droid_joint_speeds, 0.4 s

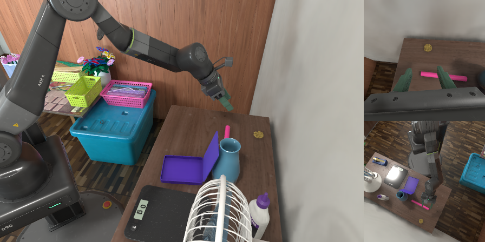R joints -87 49 73 -36 29 -121, 208 705 155, 31 52 -79, 83 -55 -4, 56. Torso joints 390. Camera 706 193 639, -65 41 -64, 53 85 -1

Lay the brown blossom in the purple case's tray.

[0.18, 0.46, -0.51, 0.06, -0.18, -0.36, 0.49, 0.000]
